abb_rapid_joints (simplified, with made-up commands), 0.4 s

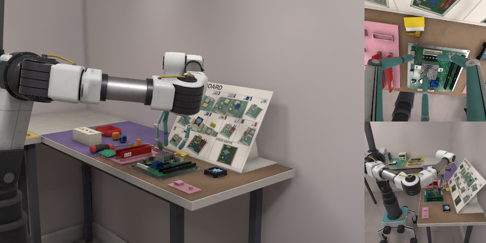R joints 86 40 -74 88 -96 103 -17, 559 -152 67, -9 -1 -100, -44 -90 5, 66, tips 0 -39 200, 34 20 200, -34 19 200. Torso joints 267. Base. Camera -540 -1380 510, 67 71 -21, 73 -69 0
MoveAbsJ [85.7,39.7,-73.5,88.3,-95.6,103.2,-16.6], v10, fine, tool0;
g_MoveTo 65.7;
Set_thumb [0.0,-39.2,199.7];
Set_index [33.9,19.5,199.6];
Set_middle [-34.4,19.2,199.8];
Set_torso [267.1];
Set_base [0.0,0.0,0.0];

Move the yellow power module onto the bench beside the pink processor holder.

MoveAbsJ [88.3,35.5,-77.1,79.5,-93.2,103.4,15.1], v100, fine, tool0;
g_MoveTo 66.1;
Set_index [33.5,19.3,199.4];
Set_middle [-34.2,19.2,199.9];
Set_base [0.1,-0.1,0.0];
